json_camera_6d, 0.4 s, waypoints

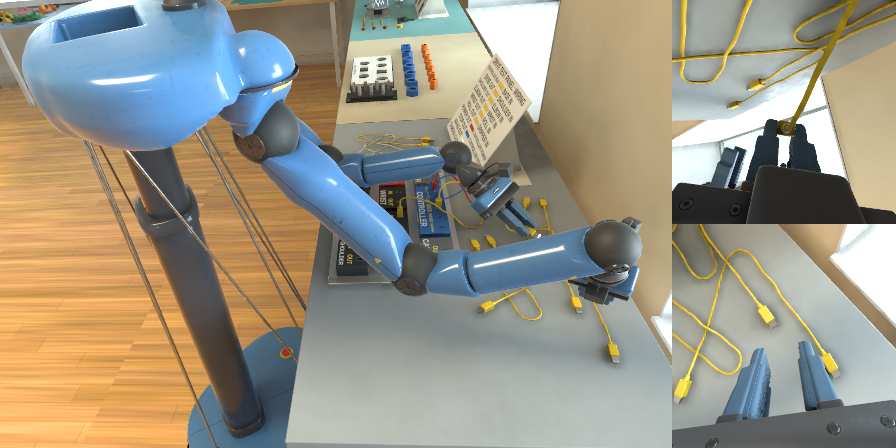R 488 128 887, 35 42 83, 83 28 -49, 30. L 427 8 1061, 70 71 -7, 71 -67 22, 15. Base. Camera 807, -9 -80 -60
{"right": {"position": [0.488, 0.128, 0.887], "rotation": [0.440, -0.862, 0.251, 0.826, 0.278, -0.491], "gripper": 0.030}, "left": {"position": [0.427, 0.008, 1.061], "rotation": [-0.105, 0.203, 0.974, 0.706, -0.674, 0.216], "gripper": 0.015}, "base": [0.000, 0.000, 0.000]}

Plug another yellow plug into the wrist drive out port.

{"right": {"position": [0.488, 0.127, 0.889], "rotation": [0.419, -0.865, 0.275, 0.839, 0.253, -0.482], "gripper": 0.030}, "left": {"position": [0.424, -0.048, 1.111], "rotation": [-0.104, 0.203, 0.974, 0.706, -0.674, 0.216], "gripper": 0.000}, "base": [0.000, 0.000, -0.001]}
